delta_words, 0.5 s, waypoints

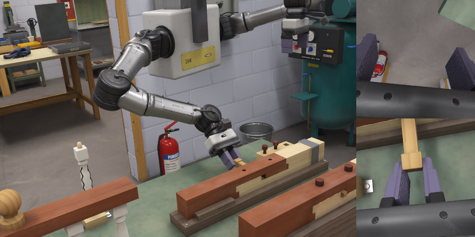R 131 555 1039, 41 65 -65, -85 0 -53, 21. L 402 269 1350, 0 100 0, -73 0 -69, 94. Base. Camera 609, -3 35 94, 100 8 0

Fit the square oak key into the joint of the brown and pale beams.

R right 24 near 39 close 21 L right 0
